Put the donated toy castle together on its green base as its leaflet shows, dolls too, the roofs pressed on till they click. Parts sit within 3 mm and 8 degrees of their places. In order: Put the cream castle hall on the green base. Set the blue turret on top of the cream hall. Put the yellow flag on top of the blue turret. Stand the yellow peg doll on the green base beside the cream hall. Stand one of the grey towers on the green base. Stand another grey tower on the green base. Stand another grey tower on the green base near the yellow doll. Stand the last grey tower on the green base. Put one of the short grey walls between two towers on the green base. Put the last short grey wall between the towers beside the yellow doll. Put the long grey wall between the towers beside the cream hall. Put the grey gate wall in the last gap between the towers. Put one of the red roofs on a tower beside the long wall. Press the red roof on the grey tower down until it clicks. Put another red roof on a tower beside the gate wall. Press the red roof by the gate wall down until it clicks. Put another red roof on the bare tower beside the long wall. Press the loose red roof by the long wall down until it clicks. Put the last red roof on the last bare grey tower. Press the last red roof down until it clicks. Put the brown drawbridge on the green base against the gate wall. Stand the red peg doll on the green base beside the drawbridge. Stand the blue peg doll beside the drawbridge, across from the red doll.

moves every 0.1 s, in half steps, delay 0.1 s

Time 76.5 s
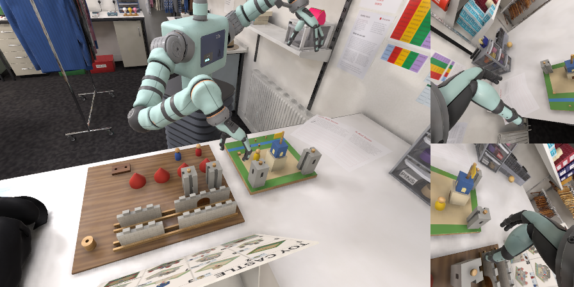C540 R517609369500600500587500451064t513501604i518577605m503577605e439604403 L580553451500600500418500557080t513510603i518411604m503410605e580513537

R444512497500534500500e462512521
R446512495500534502500e462508519
R446510495500536502500e464504517
R446510497500536500500
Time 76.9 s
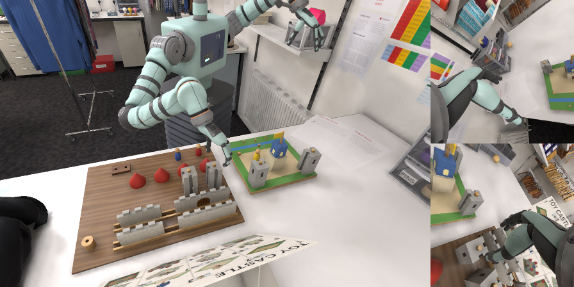C540 R504613367500600500570500429064t513501604i518577605m503577605e430606408 L580553451500600500418500557080t513510603i518411604m503410605e580513537

R446512497500536500500
R446514495500536502500
R446514495500536502500
R452518497498530500500
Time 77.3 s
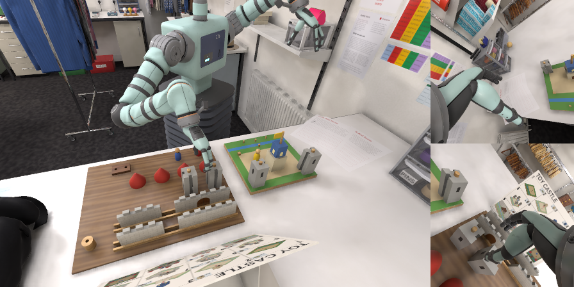C540 R492616365500600500548500412064t513501604i518577605m503577605e422607413 L580553451500600500418500557080t513510603i518411604m503410605e580513537

R460522499498522500500
R476520500500512502500e494518518
R494518502
hold
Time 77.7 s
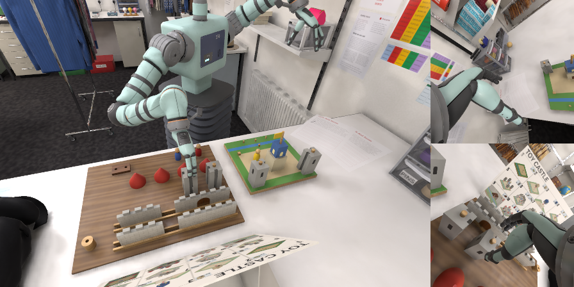C540 R484620364500600500533500406064t513501604i518577605m503577605e417610418 L580553451500600500418500557080t513510603i518411604m503410605e580513537

R500500504500500500500
hold
hold
R500506504t500504500i500498500m500497500
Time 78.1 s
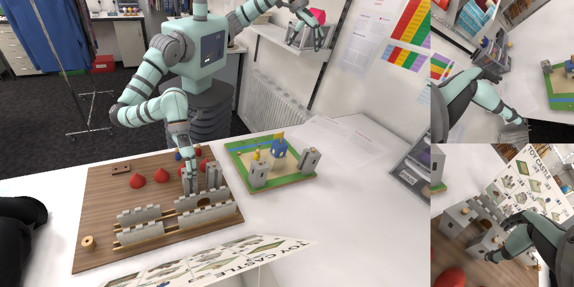C540 R484623364500600500532500405064t513501604i518577605m503577605e417611418 L580553451500600500418500557080t513510603i518411604m503410605e580513537

R500516502t500506500i500495500m500495500
R500528502m500495500
R500534502500502500500t500505500i500495500m500495500
R500528504t500505500i500495500m500495500
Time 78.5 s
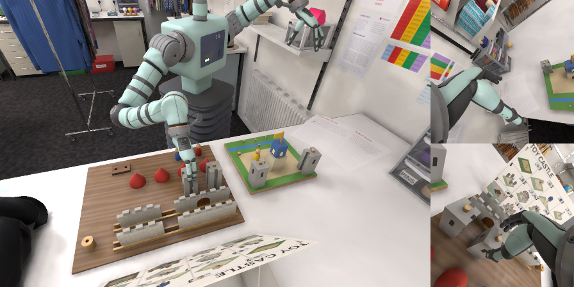C540 R484626364500600500532500405056t513505604i518574605m503574605e418613420 L580553451500600500418500557080t513510603i518411604m503410605e580513537

R500516504t500505500i500495500m500495500
Rt499505500i500495500m500495500
Rt499504500i500495500m500495500
Rt499500500i500495500m500495500
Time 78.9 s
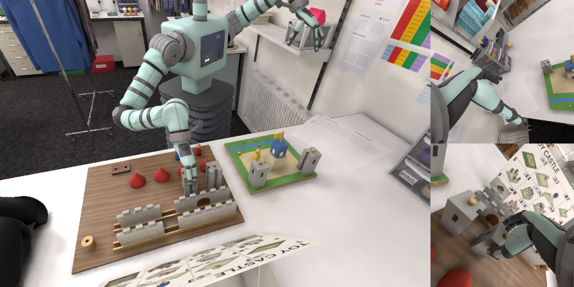C540 R484632364500600500531500405044t513511604i518567605m503567605e418615422 L580553451500600500418500557080t513510603i518411604m503410605e580513537

Rt500501500i500499500m500499500
Rt501506499i500498499m500499499
Rt501512499i500496499m500499499
Rt501512499i500494499m500497499
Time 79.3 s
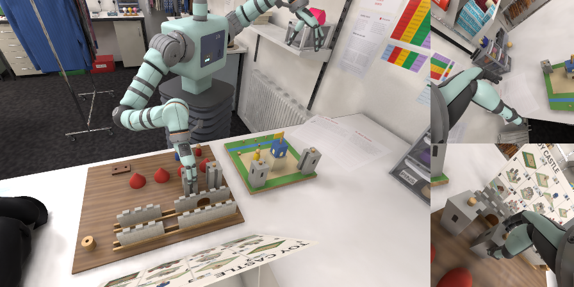C540 R484631364500600500531500405042t513511604i518565605m503565605e418615422 L580553451500600500418500557080t513510603i518411604m503410605e580513537

Ri500493499m500495499
R500494504i500492499
R500480504498498500500t500511498
R500462502498494500500
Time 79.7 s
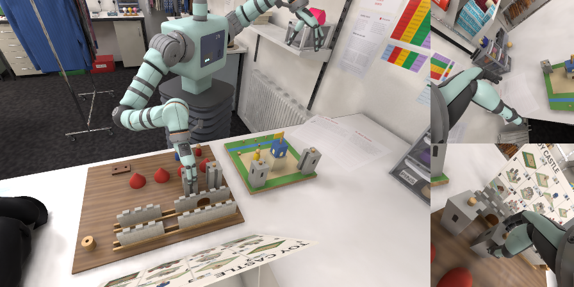C540 R484631365500600500532500405040t513513605i518565605m503565605e418615422 L580553451500600500418500557080t513510603i518411604m503410605e580513537

R502440502500484500500
R504422504500474500500
R508414506500468500500e498456466
R516412508500464500500e505454464
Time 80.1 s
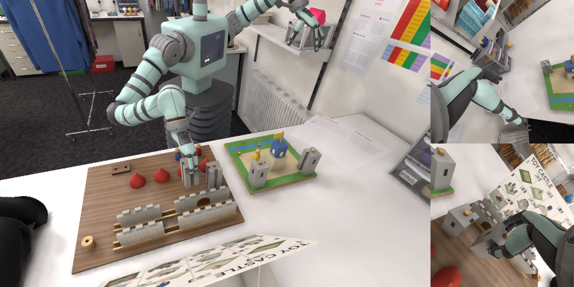C540 R485618365500600500545500411040t513513604i518565605m503565605e416609417 L580553451500600500418500557080t513510603i518411604m503410605e580513537

R528414510500462500500e511450460
R538420513500460500500e517450458
R552436517502460500500e531458458
R568454521502462500500
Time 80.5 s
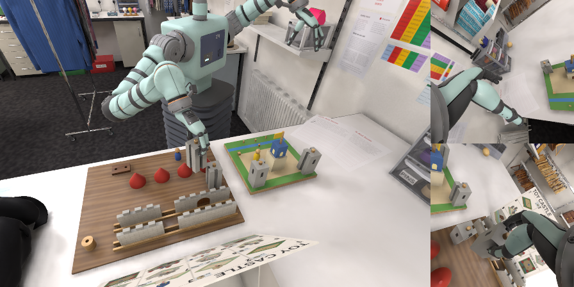C540 R492601366499600500569500428040t513513604i518565605m503565605e419598409 L580553451500600500418500557080t513510603i518411604m503410605e580513537

R578476523500462500500
R580496527500460498500
R578508535500460498500e560520485
R571512545500462498500e560528491
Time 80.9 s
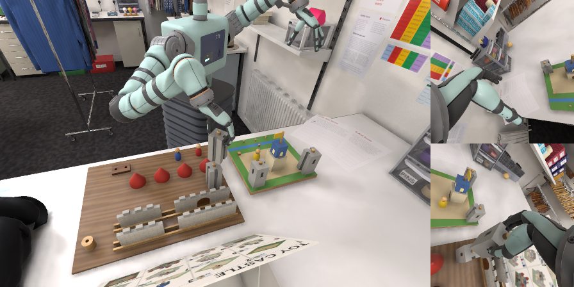C540 R509598371499600500587501451040t513513604i518565605m503565605e429593401 L580553451500600500418500557080t513510603i518411604m503410605e580513537

R563514557500462498500e550524495
R555516569500462498500e540522499
R543514577500460500500e532522502
R531514580500460500500e526524506
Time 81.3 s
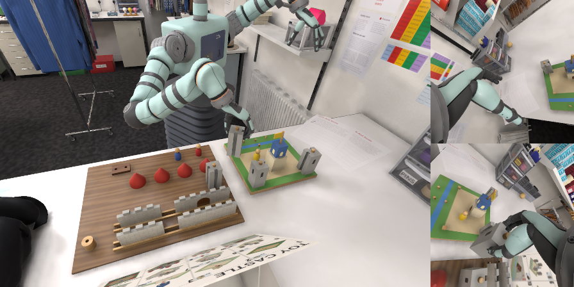C540 R522601384499600500598501478040t513513604i518565605m503565605e440598400 L580553451500600500418500557080t513510603i518411604m503410605e580513537

R525522582502462500500e524528510
R523532580502462500500
R521542572502460498500
R519554560502462500500t502511498i499493499
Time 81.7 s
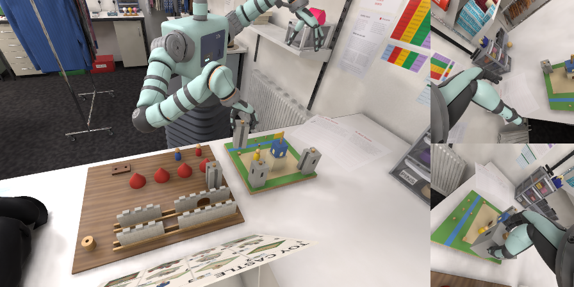C540 R527608400499600499600501508040t513513604i518565605m503565605e445603402 L580553451500600500418500557080t513510603i518411604m503410605e580513537

R513562544500466500500e518552532
R506560526500472500500e511552536
R502546514500484500500
R500528506
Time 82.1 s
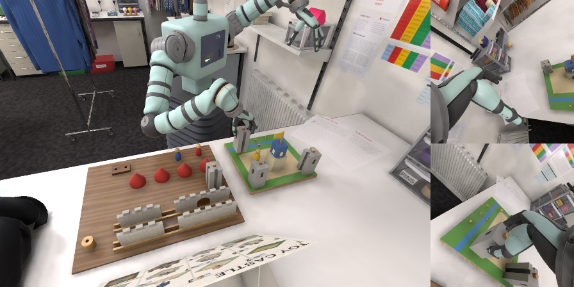C540 R530621408499600500595501531040t514513604i517565605m503565605e448614408 L580553451500600500418500557080t513510603i518411604m503410605e580513537

R498512504
Rt500511499
hold
hold
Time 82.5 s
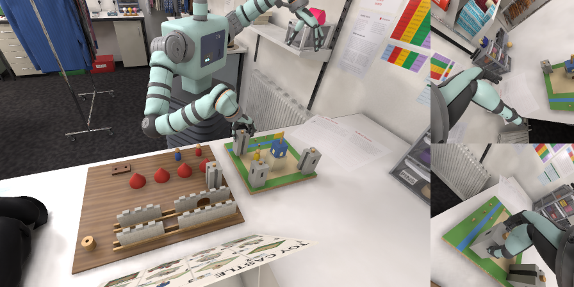C540 R530624408499600500595501532040t514513604i517565605m503565605e448617411 L580553451500600500418500557080t513510603i518411604m503410605e580513537

R500498502500498500500
R502502502500496500500
R502504502500496500500
R500506502t499512498
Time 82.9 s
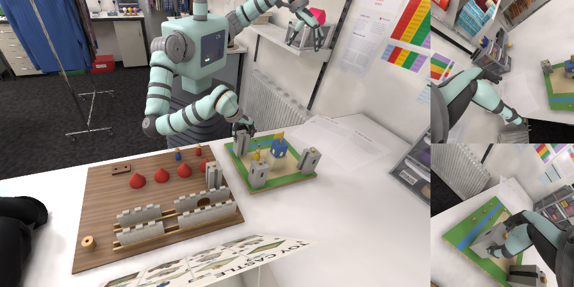C540 R530625408499600500594501533040t514513604i517565605m503565605e448617411 L580553451500600500418500557080t513510603i518411604m503410605e580513537

R498506502
R498506504
R500508504
R500508504
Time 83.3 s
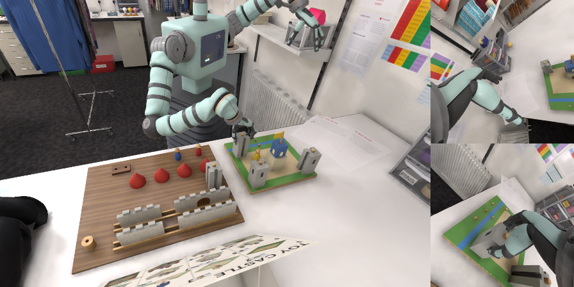C540 R530627408499600500594501534040t513513604i517565605m503565605e448618412 L580553451500600500418500557080t513510603i518411604m503410605e580513537

R500506502
hold
hold
hold
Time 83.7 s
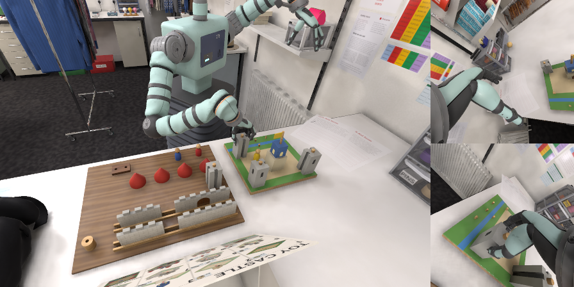C540 R530629408499600500594501534040t513513604i517564605m503565605e448619413 L580553451500600500418500557080t513510603i518411604m503410605e580513537

R500498502t500510499i500494500
R500496502t500504500i500498500m500499500
Rt500499500i500501500m500501500
Rt500499500
R500494504t500499500i500502500m500502500
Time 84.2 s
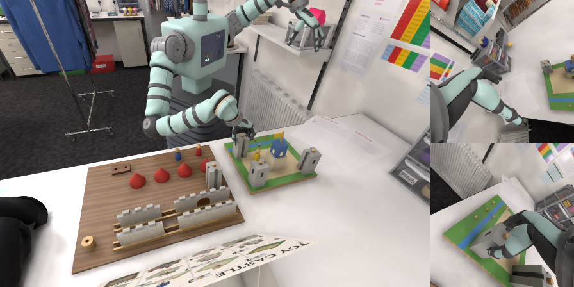C540 R530629408499600500594501534042t513511604i517565605m503566605e448619413 L580553451500600500418500557080t513510603i518411604m503410605e580513537

R500490504t500498500i500502500m500503500
R498478504t500496500i500505500m500505500
R498462502t500491500i500510500m500510500e506482482
R498436498i500509500e508464468
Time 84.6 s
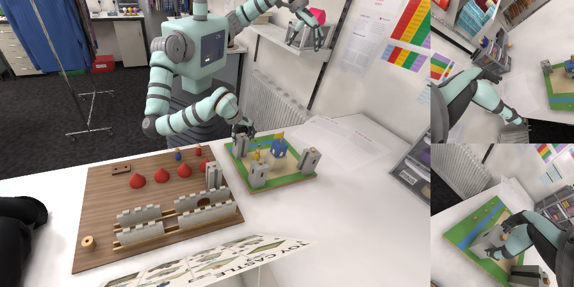C540 R530626408499600500594501534050t513508604i517569605m503570605e448617411 L580553451500600500418500557080t513510603i518411604m503410605e580513537

R494414494i500506500e505444456
R484414480e495438456
R473428464m500501500e484446468
R459460447500502498500e470470486
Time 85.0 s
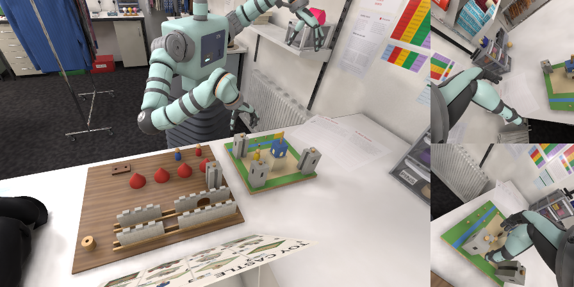C540 R528609404499600500594501534064t513501604i517577605m503577605e448607403 L580553451500600500418500557080t513510603i518411604m503410605e580513537

R449492431e462492501
R443516421e464504509
R439524417500502500500e470506512
R441528419e476508512
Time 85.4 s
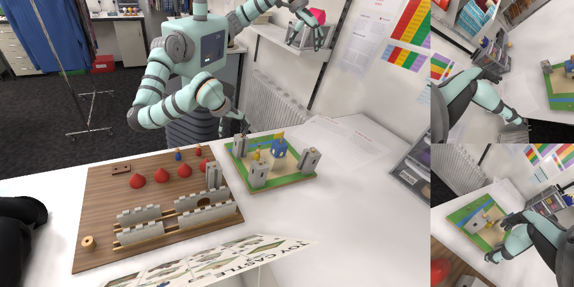C540 R516609388501600500594499533064t513501604i517577605m503577605e440603402 L580553451500600500418500557080t513510603i518411604m503410605e580513537

R445534423e484508510
R457542441e494516512
R471548464498502502500
R484540484
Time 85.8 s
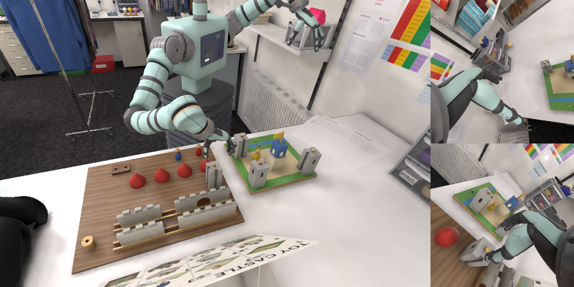C540 R506617373501600501595499532064t513501604i517577605m503577605e436606405 L580553451500600500418500557080t513510603i518411604m503410605e580513537

R494526498
R500512504
R500502504
hold
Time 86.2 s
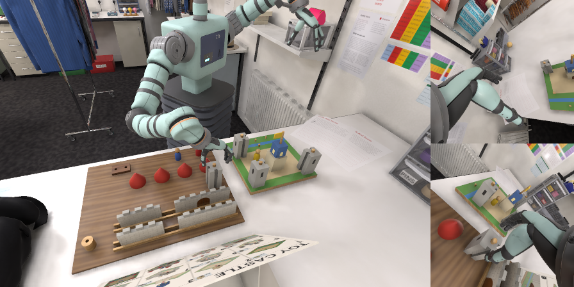C540 R505623372500600500595500532064t513501604i517577605m503577605e436609407 L580553451500600500418500557080t513510603i518411604m503410605e580513537

hold
R500506502t500506500i500495500m500495500
R500518502
R500528504t500505500i500495500m500495500
R500534504t500505500i500495500m500495500
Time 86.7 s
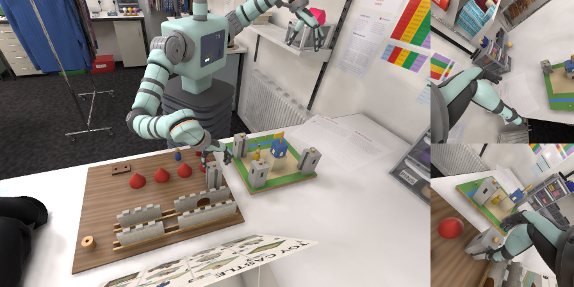C540 R505625371500600500595500532057t513505604i517574605m503574605e437610408 L580553451500600500418500557080t513510603i518411604m503410605e580513537

R500526504t500505500i500495500m500495500e512522514
R500516504t500505500i500495500m500495500
R500506504t500505500i500495500m500495500
Rt500504500i500495500m500495500
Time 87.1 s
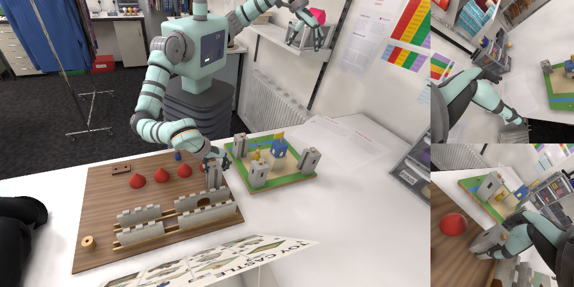C540 R505631372500600500595500532047t513510604i517568605m503569605e438615411 L580553451500600500418500557080t513510603i518411604m503410605e580513537

Rt500504500i500495500m500495500
Rt500504500i500495500m500495500
Rt500504500i501500500m500495500
Rt500505500i500501500m500500499
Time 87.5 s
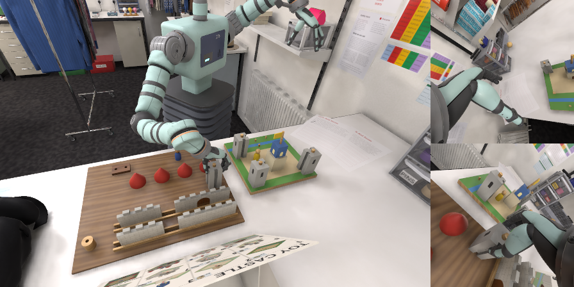C540 R505632372500600500595500532037t513513605i517562605m503563605e438615411 L580553451500600500418500557080t513510603i518411604m503410605e580513537

Rt500505500m500501500
Rt500502500i500497500m500498500
Rt500505499i500494499m500495499
Rt501509498i500492498m500493498
R500494502t501511498
R500480504t501512498i500493499
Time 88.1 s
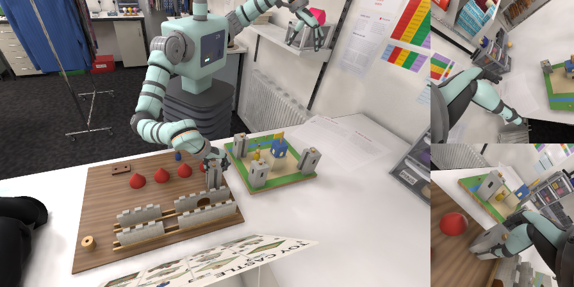C540 R505632372500600500595500532033t513515604i518561605m503561605e438615411 L580553451500600500418500557080t513510603i518411604m503410605e580513537

R500462504
R508438510
R520416516
R536412529e514456466
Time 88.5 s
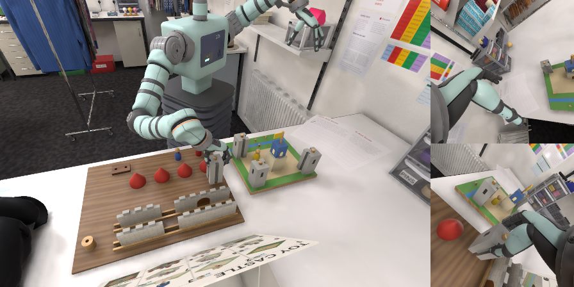C540 R506622373500600500595500532033t513515604i518561605m503561605e437610408 L580553450500600500418500557080t513510603i518411604m503410605e580513537

R553416541e528460468
R567428551e540464471
R573440555e548472475
R579452559e558480479
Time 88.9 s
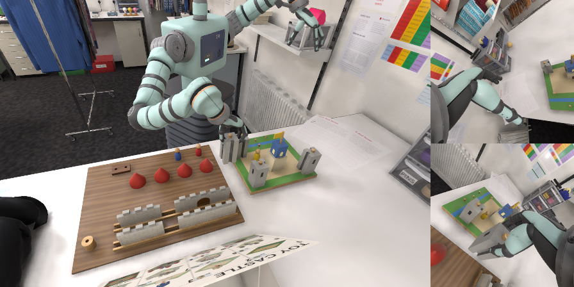C540 R517607380500600500595501531033t513516604i518561605m503561605e442601401 L580553451500600500418500557080t513510603i518411604m503410605e580513537

R583462561e566484485
R585468563500498498500e574486491
R585470565e578488495
R585474565e582490499
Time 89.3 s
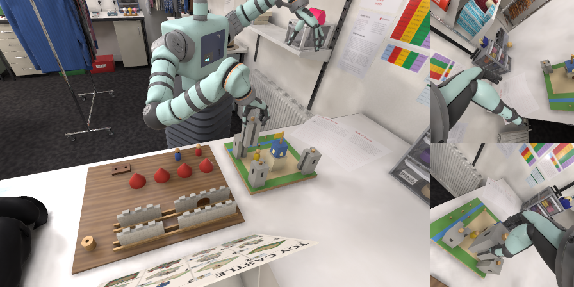C540 R535599392499600500595501532033t513516604i518561605m503561605e456596397 L580553450500600500418500557080t513510603i518411604m503410605e580513537

R587476565e586490505
R587478565e588490513
R587482565e588492519
R587496565e586500527
